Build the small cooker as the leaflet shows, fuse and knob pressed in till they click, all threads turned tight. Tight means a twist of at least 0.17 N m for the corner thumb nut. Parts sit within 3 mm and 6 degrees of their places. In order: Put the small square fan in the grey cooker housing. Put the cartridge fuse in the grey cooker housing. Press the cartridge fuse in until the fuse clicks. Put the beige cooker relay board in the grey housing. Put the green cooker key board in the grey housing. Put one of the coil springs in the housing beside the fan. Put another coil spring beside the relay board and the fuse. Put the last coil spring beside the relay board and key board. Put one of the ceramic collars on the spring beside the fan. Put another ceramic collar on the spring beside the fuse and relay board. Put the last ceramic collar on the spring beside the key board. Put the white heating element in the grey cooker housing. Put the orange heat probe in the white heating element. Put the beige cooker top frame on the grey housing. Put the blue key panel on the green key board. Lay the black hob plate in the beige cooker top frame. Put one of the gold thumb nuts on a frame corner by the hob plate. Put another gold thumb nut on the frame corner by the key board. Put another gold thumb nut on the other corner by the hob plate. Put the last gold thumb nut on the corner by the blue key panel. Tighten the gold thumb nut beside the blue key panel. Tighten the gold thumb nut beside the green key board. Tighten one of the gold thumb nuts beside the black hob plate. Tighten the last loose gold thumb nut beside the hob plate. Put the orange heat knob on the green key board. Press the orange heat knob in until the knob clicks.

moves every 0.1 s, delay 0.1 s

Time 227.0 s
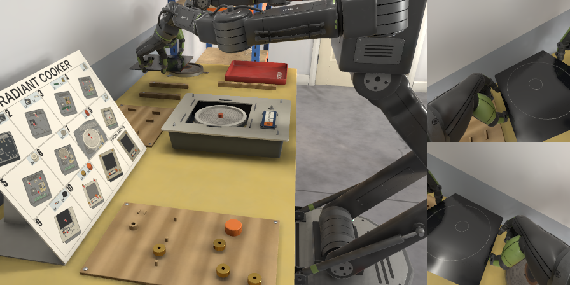C528 R462599607495597477402500521032t515514624i516579625m506544575r490540567l478539560e564548626 L453600559505597522598499480032t514486624i515421626m506457574r490460566l478461560e515550477

Rt507501501i501499500 Lt509499500 B486548500
B484554501
Ri501499501 B484554500
Li500501500 B486547500
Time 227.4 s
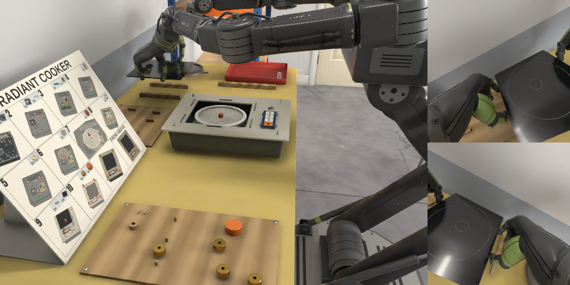C528 R464598583495597478402500520032t515514624i516579625m506544575r490540567l478539560e566547607 L455599535505597523598499481032t515486624i516421626m506457574r490460566l478461560e516550456

Li500501500 B490537500
Li500500499 B494523500
Ri500499500 Li501500500
Rt506500500 Lt509498501
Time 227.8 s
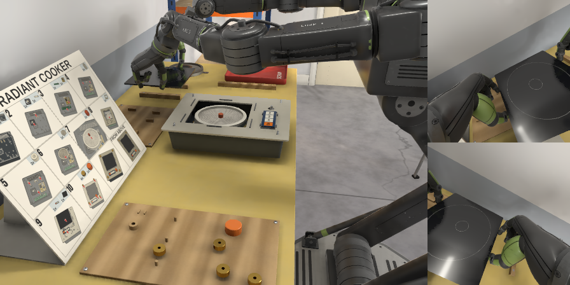C528 R465598569495597478402500521032t515515624i516579626m506544575r490540567l478539560e567548589 L456599521505597523598499480032t515486624i515421625m506457574r490460566l478461560e518550440

hold
hold
Li500501500
Li500501500
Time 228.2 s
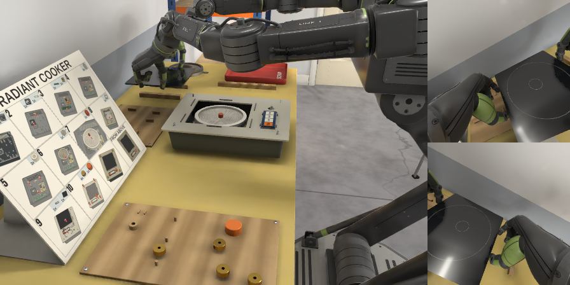C528 R466599571495597477402500521032t515514624i515579625m506544575r490540567l478539560e567548590 L456600524505597522598499480032t515486625i515421625m506457574r490460566l478461560e518550440

Lt509499499i499500500
Li500499500
hold
Li501500500
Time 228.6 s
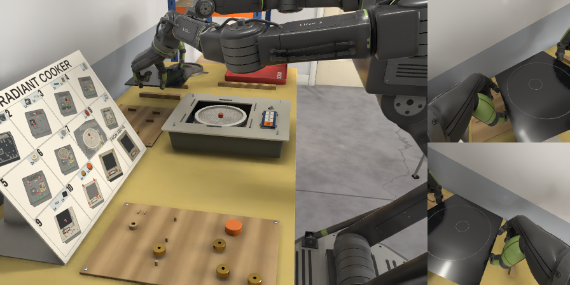C528 R465599570495597478402500520032t515514624i515579625m506544575r490540567l478539560e567548589 L456599522505597523598499480032t515486624i514421625m506457574r490460566l478461560e518550440

Ri502499500 Lt510498500
hold
R501497492t507500501 L505497502
R505497488 L509497498
R510497483 L513498495
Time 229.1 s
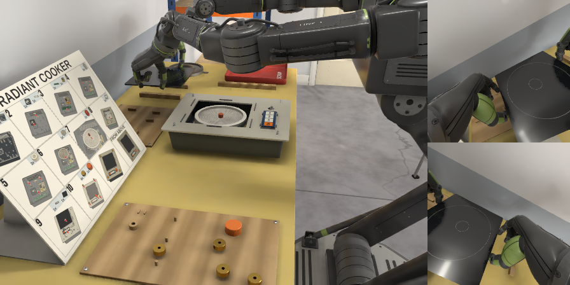C528 R466599570495597478402500521032t515514624i515579625m506544575r490540567l478539560e567548590 L456599522505597523598499480032t515486624i515421625m506457574r490460566l478461560e518550439

R512498481t507500500 L515498492t510499500
R512498481 L515497492
R511498481 L515497492
R511498481 L515498492i501500500
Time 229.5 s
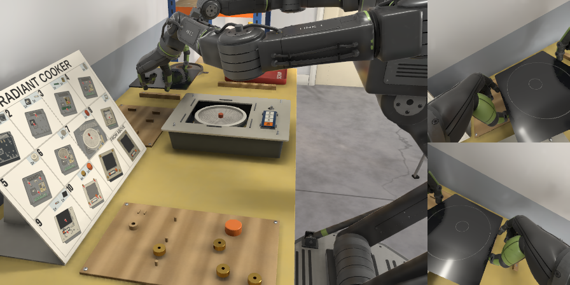C528 R470599566495597478402500521032t515515625i515579625m506544575r490540567l478539560e570548592 L460599518505597523598500480032t515486624i515421625m506457574r490460566l478461560e516551432

R511498481i501498500 L515498492
R511498481 L515498492
R512498481t508500499 L515498493
R512498481499499500500 L515498493
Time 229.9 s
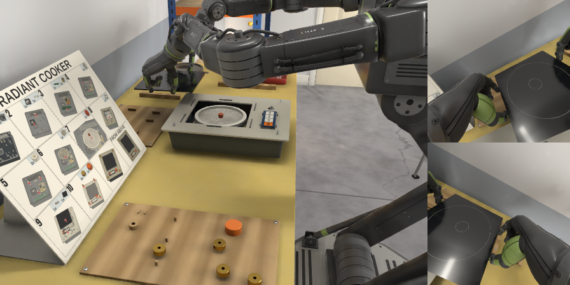C528 R474599561495597478402500521032t514514625i515579625m506544575r490540567l478539560e573548593 L465600513505597523598500480032t515486624i515421625m506457574r490460566l478461560e516552424

R512498481i501499500 L515498492
R512498481 L515498492
R512498481 L515497492e500498488
R511498481 L515497492
